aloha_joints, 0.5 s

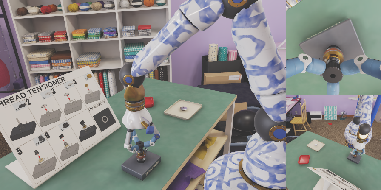R joints -4 16 7 117 -3 48 -10, 441 65 81, -1 -1 -100, 93 38 -2, 22, tips 0 -20 132, 16 10 132, -16 9 132. Torso joints 504. Base. Camera 125 623 565, 42 -81 -42, -90 -43 -7
[-0.071, 0.285, 0.116, 2.041, -0.053, 0.832, -0.167, 0.15, 0.000, -0.020, 0.132, 0.016, 0.010, 0.132, -0.016, 0.009, 0.132, 0.504, 0.000, 0.000, 0.000]

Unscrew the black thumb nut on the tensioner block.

[0.100, 0.290, 0.314, 2.046, -0.125, 0.837, -1.226, 0.05, 0.000, -0.016, 0.130, 0.010, 0.005, 0.128, -0.009, 0.005, 0.128, 0.505, 0.000, 0.000, 0.000]
